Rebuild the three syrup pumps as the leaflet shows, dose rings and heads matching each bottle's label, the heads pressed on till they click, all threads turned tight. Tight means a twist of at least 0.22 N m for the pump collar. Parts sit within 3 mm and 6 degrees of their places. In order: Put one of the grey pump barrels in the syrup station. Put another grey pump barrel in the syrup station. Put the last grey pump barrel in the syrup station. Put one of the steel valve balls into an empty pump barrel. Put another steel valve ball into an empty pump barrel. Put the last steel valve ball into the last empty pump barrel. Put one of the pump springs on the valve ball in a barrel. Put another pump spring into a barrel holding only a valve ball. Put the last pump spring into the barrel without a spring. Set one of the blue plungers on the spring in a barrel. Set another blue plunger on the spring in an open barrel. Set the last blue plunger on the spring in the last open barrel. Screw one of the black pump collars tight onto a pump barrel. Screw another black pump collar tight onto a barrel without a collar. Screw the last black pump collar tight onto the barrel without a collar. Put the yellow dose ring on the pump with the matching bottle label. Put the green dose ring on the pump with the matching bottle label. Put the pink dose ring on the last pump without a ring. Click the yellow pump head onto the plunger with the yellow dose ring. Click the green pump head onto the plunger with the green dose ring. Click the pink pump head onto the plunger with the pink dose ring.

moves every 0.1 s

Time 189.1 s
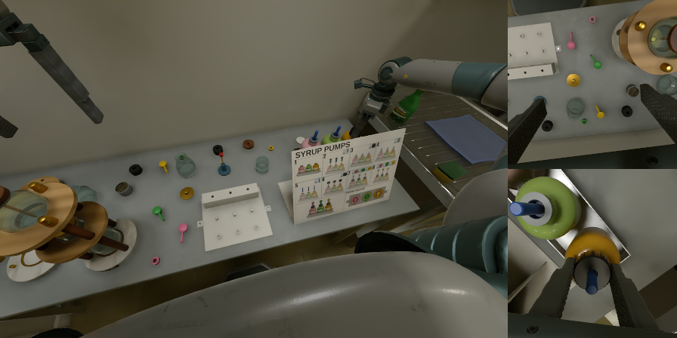C556 R613644393500600500567500574047e641551316 L412560311500600500403500475128e351508254 E485555

R499499499500570500500e497497503
R499499499500570500500
R499499499500569500500
R499499499500569500500
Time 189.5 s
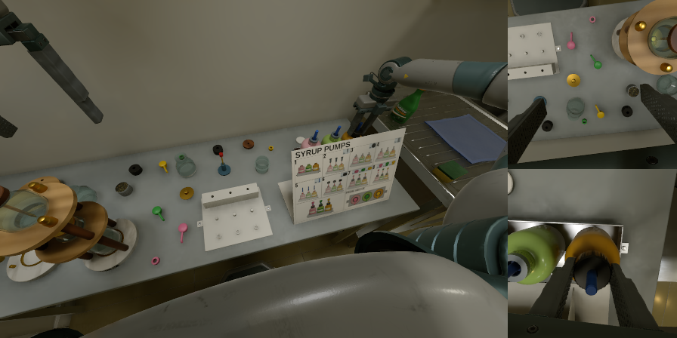C556 R613644393500600500600500502047e641551316 L412559311500600500403500475128e350508254 E485555

R500499499500569500500
R500499499500570500500e497499504
R500499499500570500500
R500499499500570500500
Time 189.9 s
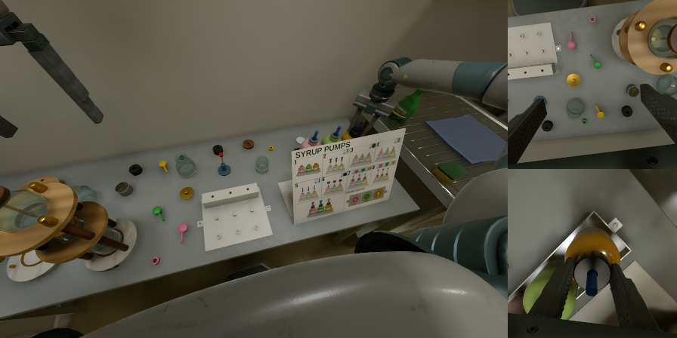C556 R613645393500600500570500428047e641551316 L412560311500600500403500475128e351508255 E485555

R500499499500570500500e496497505
R500499499500570500500
R500499499500570500500
R500499499500570500500
